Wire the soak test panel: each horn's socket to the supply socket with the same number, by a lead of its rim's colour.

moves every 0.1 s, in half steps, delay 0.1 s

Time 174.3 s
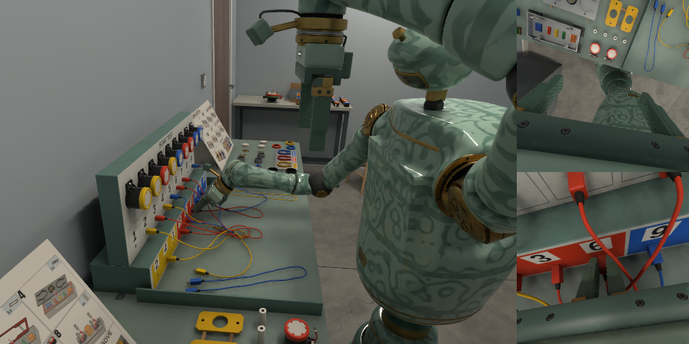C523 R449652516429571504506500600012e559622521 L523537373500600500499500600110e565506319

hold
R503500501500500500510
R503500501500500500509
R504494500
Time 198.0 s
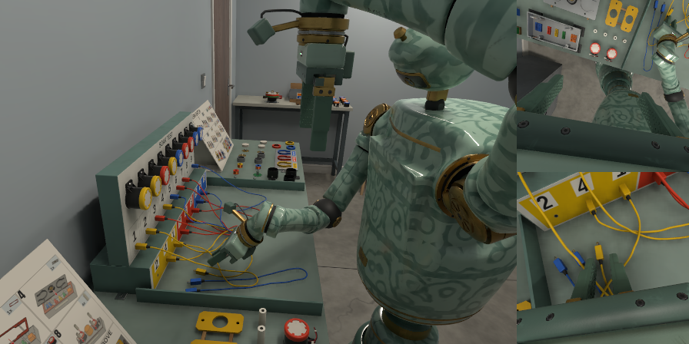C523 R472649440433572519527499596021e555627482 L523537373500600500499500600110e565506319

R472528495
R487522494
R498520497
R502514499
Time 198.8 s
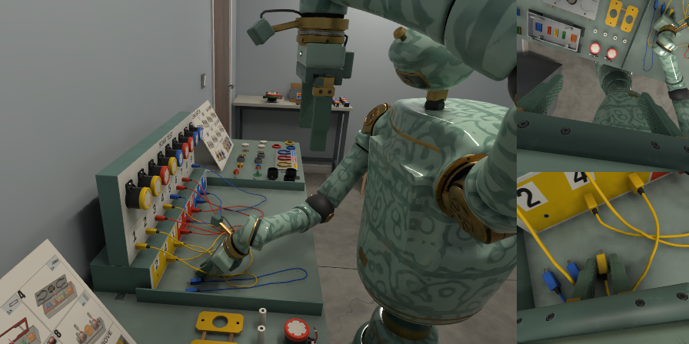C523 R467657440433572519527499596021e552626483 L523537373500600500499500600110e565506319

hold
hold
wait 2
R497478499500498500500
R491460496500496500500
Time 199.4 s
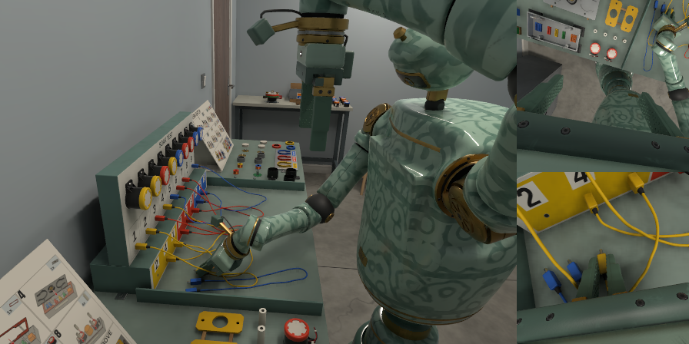C523 R467656440433572519527499596012e552626482 L523537373500600500499500600110e565506319

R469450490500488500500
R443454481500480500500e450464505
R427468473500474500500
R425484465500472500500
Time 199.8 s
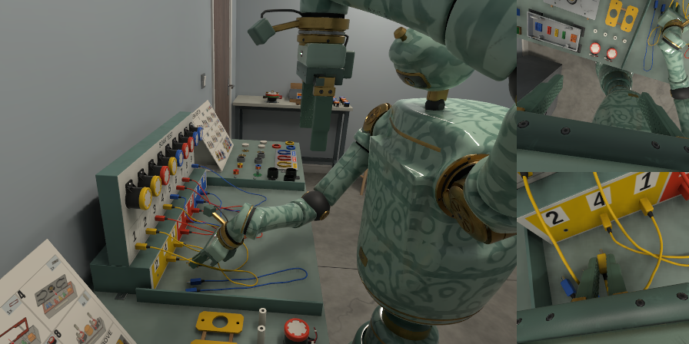C523 R457647436431572511514499599013e543619482 L523537373500600500499500600110e565506319

R449490455
R477492456498492501500
R497494470
hold
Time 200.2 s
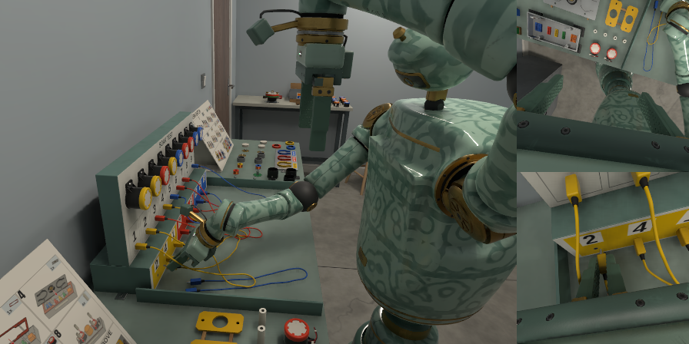C523 R450645428431572505506499600012e538613477 L523537372500600500499500600110e565506319

hold
hold
hold
hold
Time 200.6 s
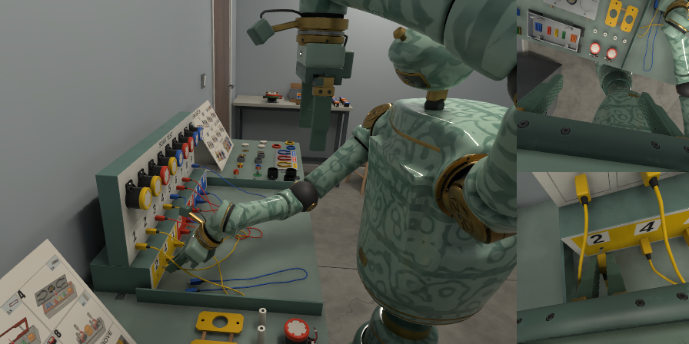C523 R450645428431572504506500600012e538613477 L523537373500600500499500600110e565506319

R497514499
R496526500
R495528498501500502500
R496522500
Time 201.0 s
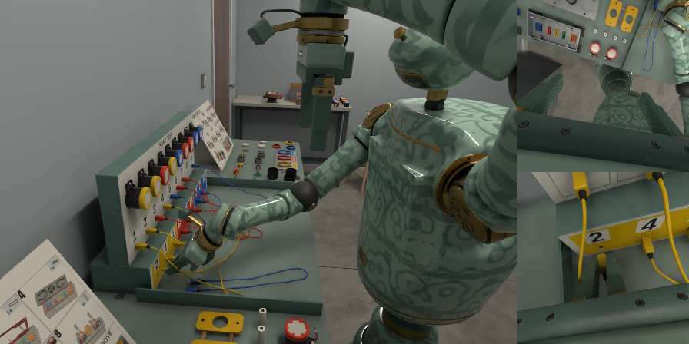C523 R449649428431572505506499600012e538613477 L523537373500600500499500600110e565506319

R494514501
R491506500
R487500501
R485498502
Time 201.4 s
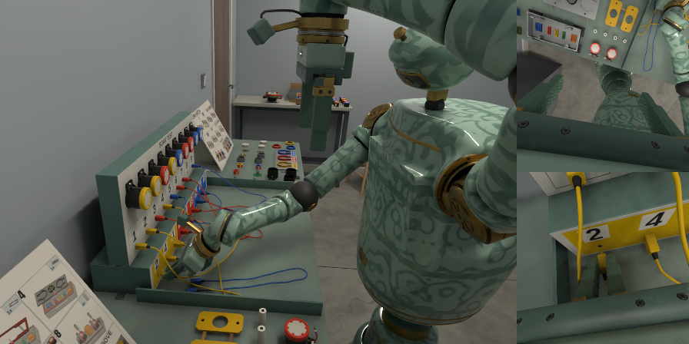C523 R447652427430571505506499600012e537612476 L523537373500600500499500600110e565506319

R483498503
R480498502500500500500
R476498502
R473498501
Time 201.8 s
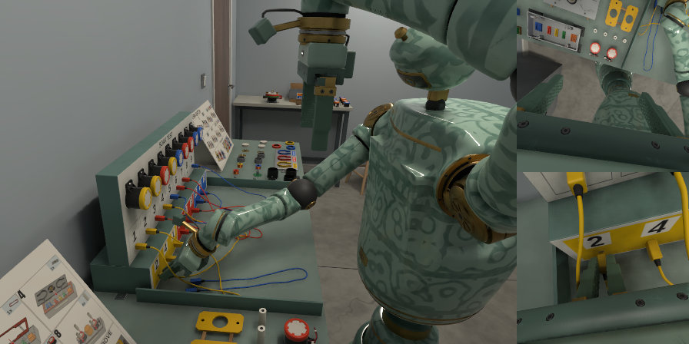C523 R445652428431572505506499600012e535610474 L524537373500600500499500600110e565506319

R476498502
R483498503
R492500502
R503500501e502506512
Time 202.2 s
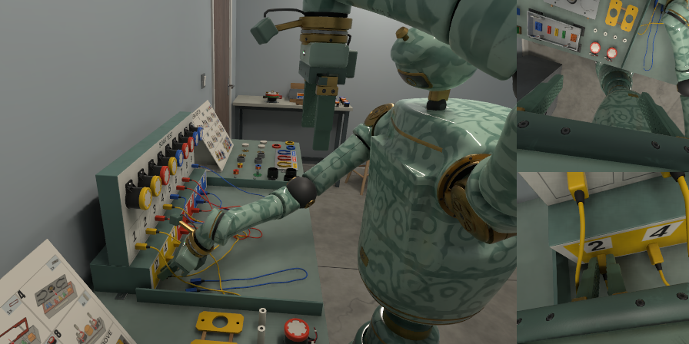C523 R444652428432573505506499600012e535609474 L524537373500600500499500600110e565506319

hold
hold
R502498499
hold
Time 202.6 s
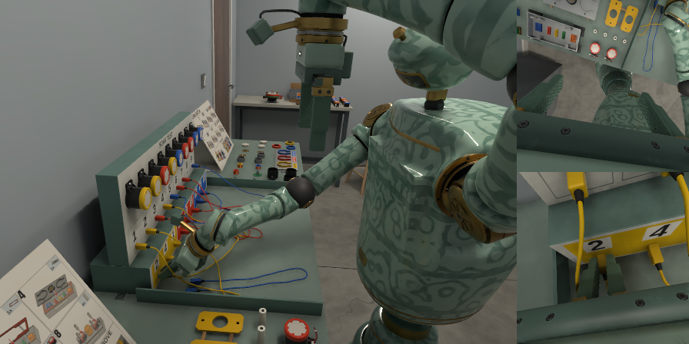C523 R444652428430572505506499600012e535610475 L523537373500600500499500600110e565506319

R502498499500500500510
R503498501500500500509
hold
hold
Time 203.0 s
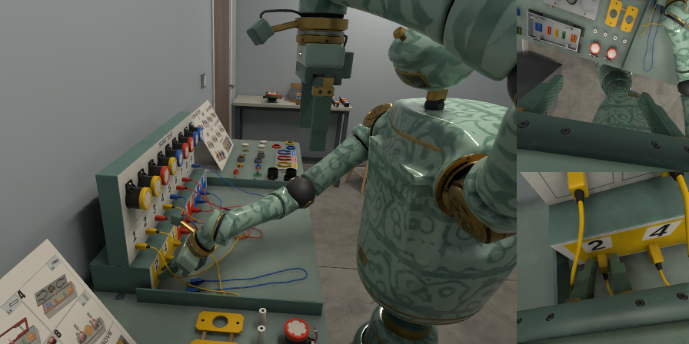C523 R445651428430572505506499600021e535610475 L523537373500600500499500600110e565506319

R502498499
R515482498
R531464498
R551448501500498500500
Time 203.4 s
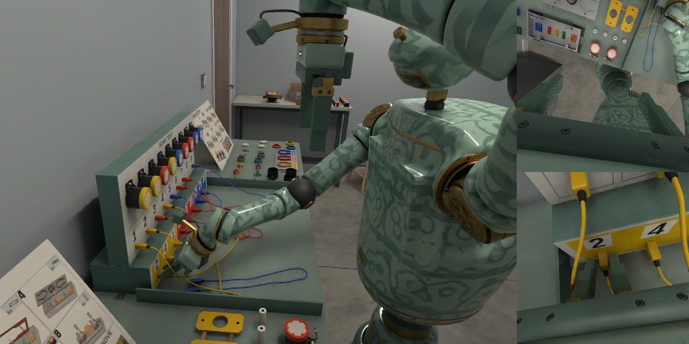C523 R449647427430572505506499600021e536612477 L523537372500600500499500600110e565506319

R567444501500494500500
R584458505500490500500
R591482510500486500500e550548543
R593506514500482500500e552546555
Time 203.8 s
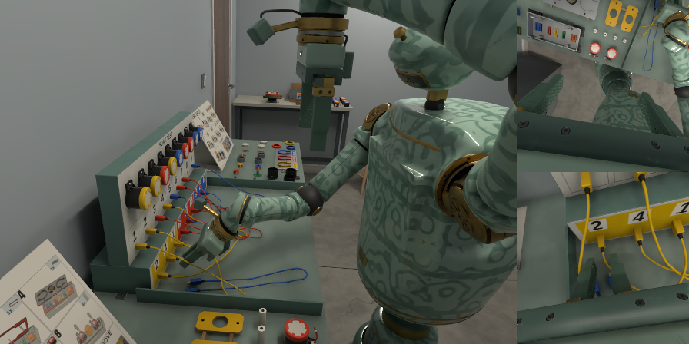C523 R463640428430572499499500600021e545621483 L523537372500600501499499600110e565506319

R591520515502480499500e554540559
R574522513502482499500
R553516509500486500500
R530510504
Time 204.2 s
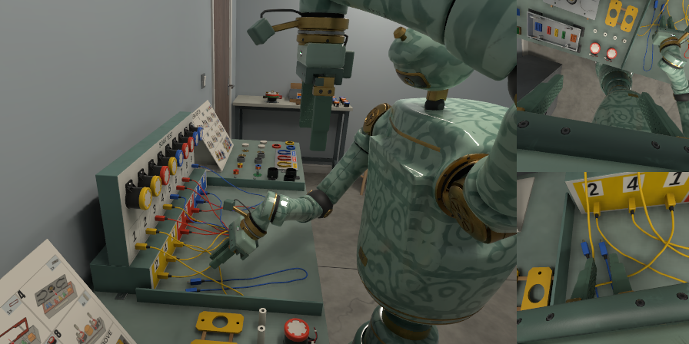C523 R479643431431572491486500599021e554627494 L523537373500600500499500600110e565506319

hold
hold
R500500500
R497502502
R484510509502498499500
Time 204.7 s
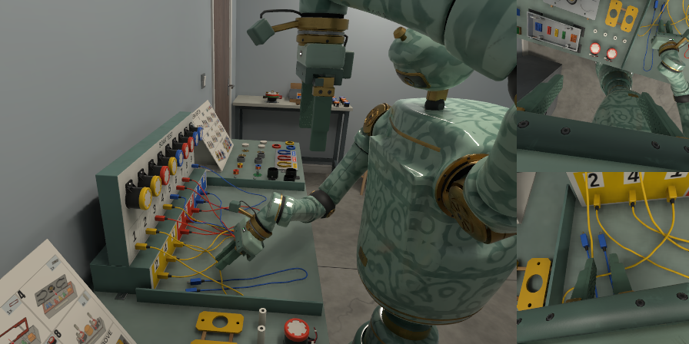C523 R480644431431572490486500599021e555628494 L523537373500600500499500600110e565506319

R469520515
R463532512500498500500
R467538503
R475536496
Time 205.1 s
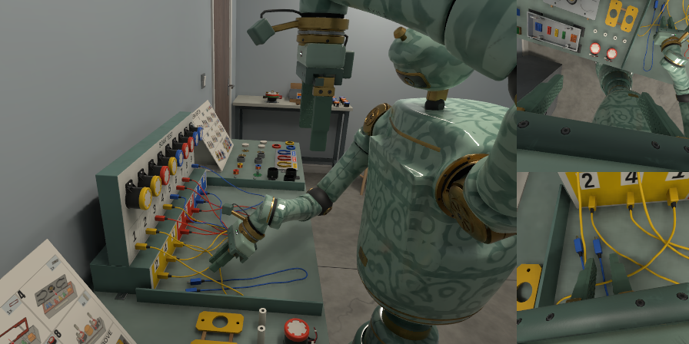C523 R473650433431572490484499599021e552626496 L523537373500600500499500600110e565506319

R480530493
R481520488
R483514482
R484508484
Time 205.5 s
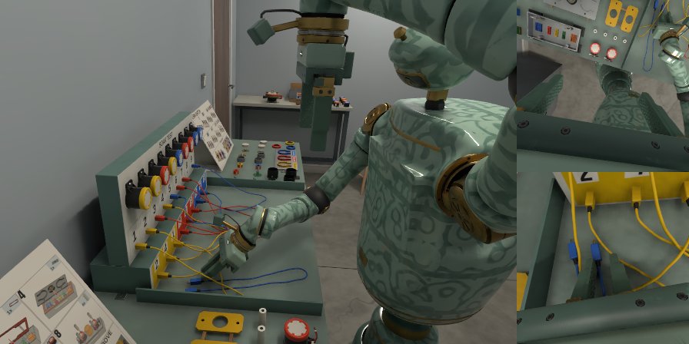C523 R469655431431572490484499599021e550625494 L523537373500600500499500600110e565506319

R484506493e484490495
R483504498
R484504500
hold
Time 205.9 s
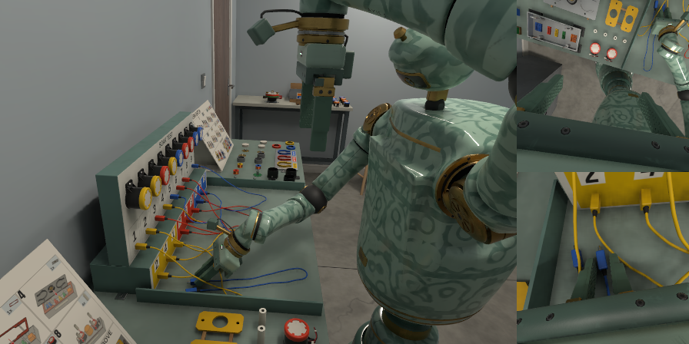C523 R466657430431572490484499599021e547623493 L523537373500600500499500600110e565506319

R497498499
hold
R500498500500500500479
R502500499
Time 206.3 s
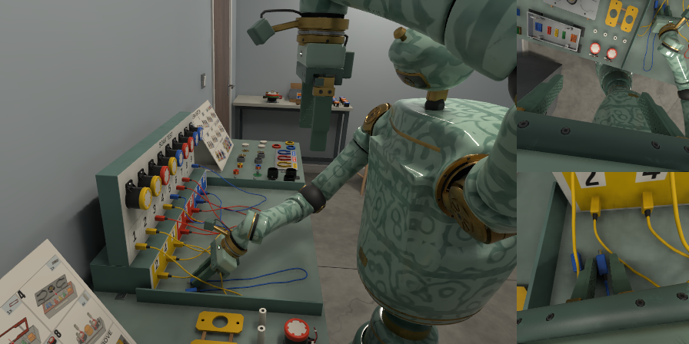C523 R465657429431572489484499599020e547623492 L523537373500600500499500600110e565506319

hold
hold
hold
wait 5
R510480506500504500500
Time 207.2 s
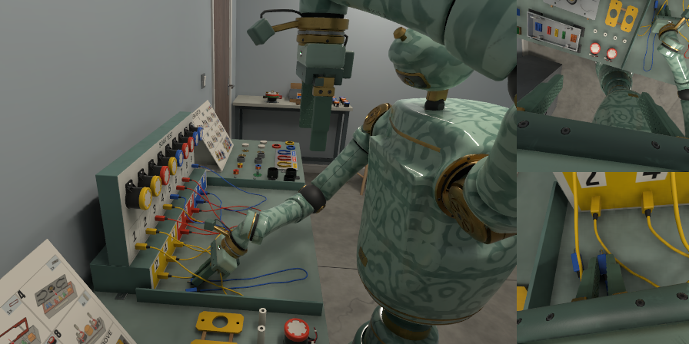C523 R465657429431572490484499599012e547623492 L523537373500600500499500600110e565506319

R515456510500508500500
R507426517500518500500
R495406524500528500500
R496402537500528500500e491494468
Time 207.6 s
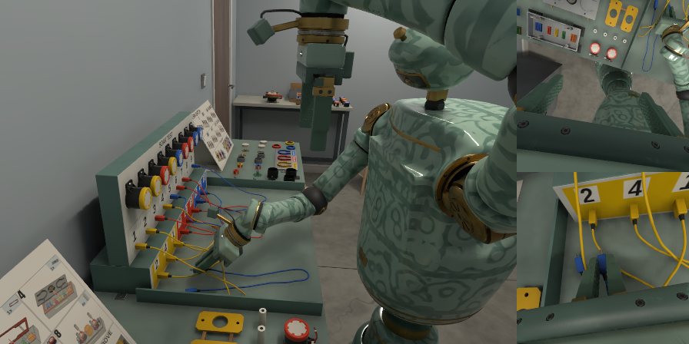C523 R466643433431572497495500600012e548623488 L523537373500600500499500600110e565506319

R500408553500522500500
R503436579
R501466603
R498488614e516504581
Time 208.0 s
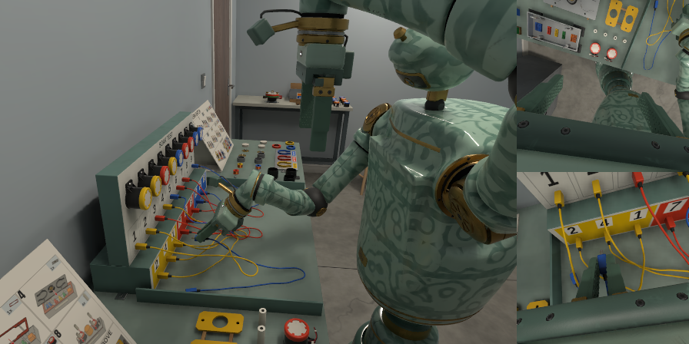C523 R466630448431572504505500600012e549624492 L523537372500600501499499600110e565506319

R495494613e516498585
R495498613e519494586
R494498611e522492584
R495496613e524486583
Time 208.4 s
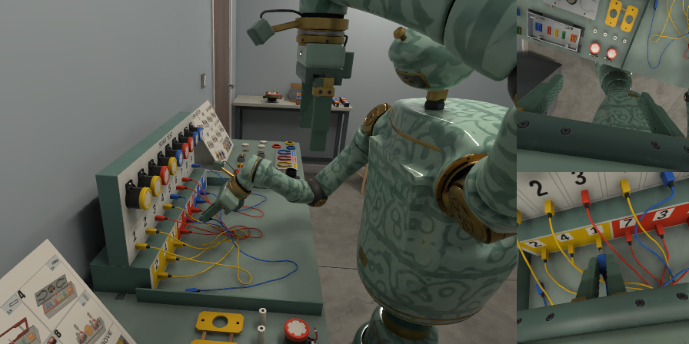C523 R465630471431572504505500600012e553623510 L523537372500600501499499600110e565506319

R495498613e526482582
R494498611e528478578
R494498611e529474575
R494498611
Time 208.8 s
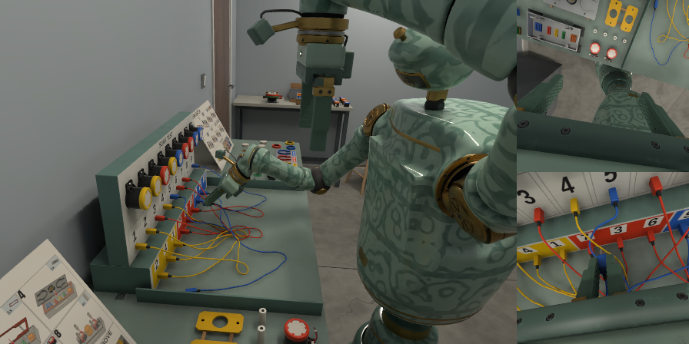C523 R463630494431572504505500600012e558618526 L523537373500600501499499600110e565506319

R495498613503500501500
R496498610
R495496613
R494498611
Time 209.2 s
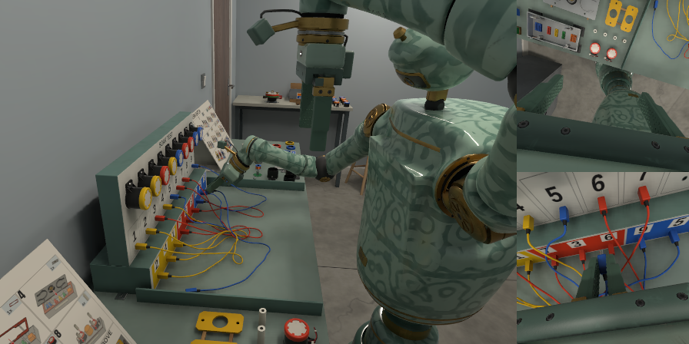C523 R462630518431572504505499600012e565612539 L523537373500600501499499600110e565506319

R493498610
R486498609
R472498605
R448498594
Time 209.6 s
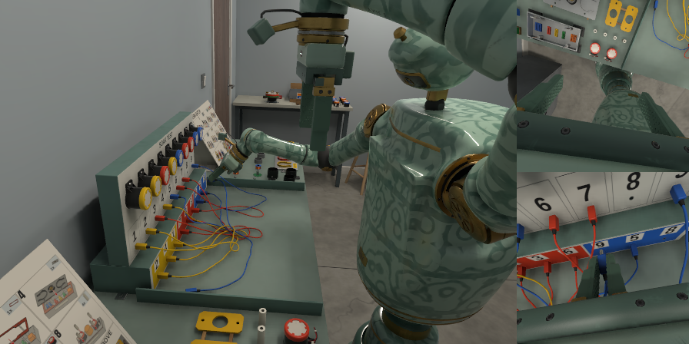C523 R459630541431572504505499600012e567605546 L523537373500600500499500600110e565506319

R430500574501502502500
R429502549
R443500525
R468498509
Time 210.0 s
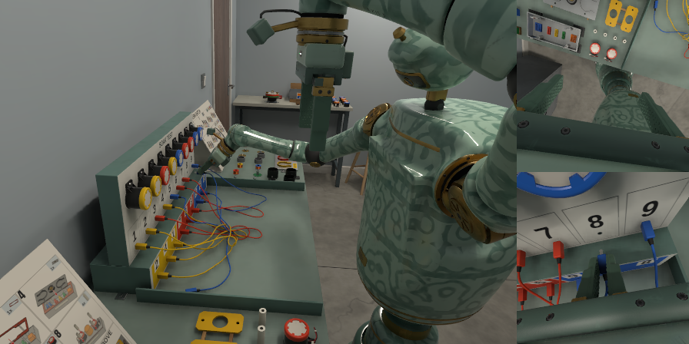C523 R445630552431572504505499600012e554601542 L523537373500600500499500600110e565506319

R488498500
hold
hold
hold
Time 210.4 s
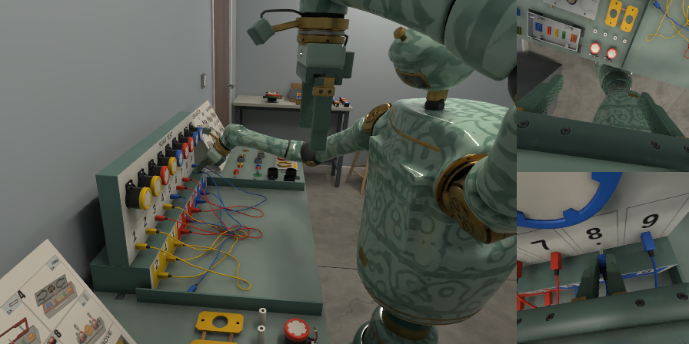C523 R443630553431572505506499600012e553601541 L523537373500600500499500600110e565506319

hold
hold
R501498497
hold
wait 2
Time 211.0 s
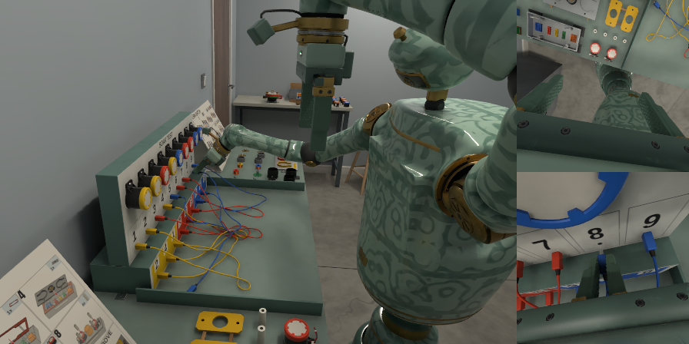C523 R443630552431572505505499600012e553601541 L523537373500600500499500600110e565506319

R494502501498500501500
R487504501498500504500
R482502501
R482500501
R482498501
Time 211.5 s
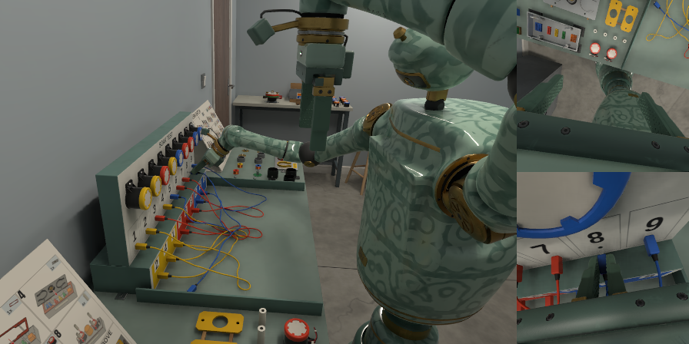C523 R441631552429571504505500600012e550600539 L523537373500600500499500600110e565506319

R479498500
R476498502
R476498502
R477498504
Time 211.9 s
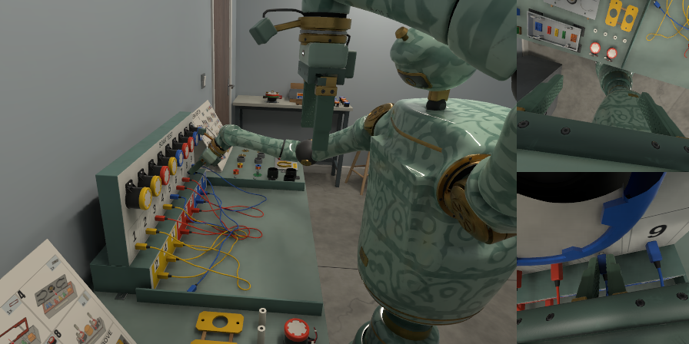C523 R438631552431572503505500600012e546599537 L524537372500600500499500600110e565506319

R485498502
R495498503
R503498501
R504498500
